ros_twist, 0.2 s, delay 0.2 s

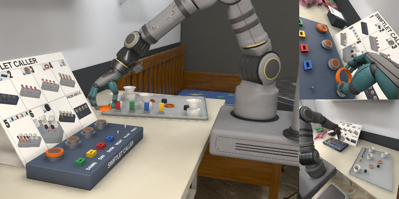R 508 168 127, -1 0 -100, 87 50 -1, 37, tips 13 14 104, 20 64 106, 5 64 105. Base. Camera 73 1064 395, 30 -92 -24, -95 -31 1

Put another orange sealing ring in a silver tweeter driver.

twist: {linear: {x: 0.050, y: 0.225, z: -0.074}, angular: {x: 0.00, y: 0.00, z: 0.00}}
gripper: {position: 0.023}
thumb: {thumb_x: -0.005, thumb_y: 0.000, thumb_z: -0.001}
index: {index_x: 0.000, index_y: 0.000, index_z: 0.000}
middle: {middle_x: 0.000, middle_y: 0.000, middle_z: 0.000}
cmd_vel: {linear: {x: 0.000, y: 0.000}, angular: {z: 0.00}}
